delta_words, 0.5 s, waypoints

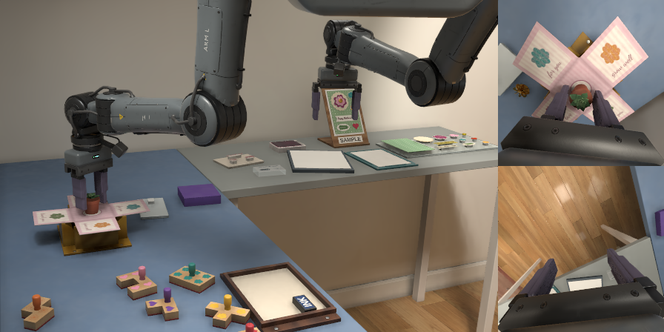R 233 324 1535, 0 100 0, -100 0 -7, 94. L -347 472 1257, 0 100 0, -60 0 -80, 46. Base. Camera 561, 1 29 96, 100 -2 0

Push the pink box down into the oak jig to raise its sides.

L down 32 B500500500
